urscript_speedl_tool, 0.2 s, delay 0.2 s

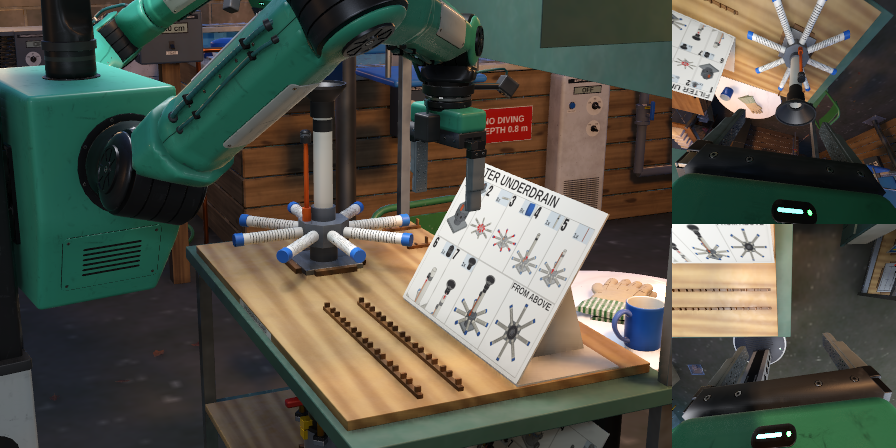R 149 343 1328, 0 100 0, 52 0 -85, 110. L -82 207 1951, 38 89 27, -55 -1 83, 110. Base. Camera 698, 0 28 96, 100 1 0

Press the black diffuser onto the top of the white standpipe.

halt
